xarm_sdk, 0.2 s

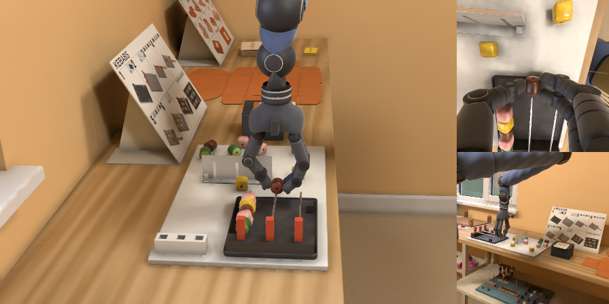R 581 85 64, 0 0 -100, -96 -30 0, 22, tips 0 -22 176, 15 22 178, -15 22 178. Base. Camera 147 1182 651, 41 -82 -40, -90 -43 -4
arm.set_servo_cartesian([581.3, 84.6, 64.2, -179.9, 0.2, -72.8])
arm.set_gripper_position(122)
arm.move_thumb(0.0, -22.3, 175.9)
arm.move_index(15.2, 21.9, 177.7)
arm.move_middle(-15.2, 22.3, 177.5)
base.move(0.0, 0.0, 0.0)

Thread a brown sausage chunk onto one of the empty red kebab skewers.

arm.set_servo_cartesian([580.3, 89.3, 64.1, -179.9, 0.2, -72.9])
arm.set_gripper_position(40)
arm.move_thumb(0.0, -10.3, 171.3)
arm.move_index(15.2, 12.0, 174.5)
arm.move_middle(-15.2, 12.4, 174.6)
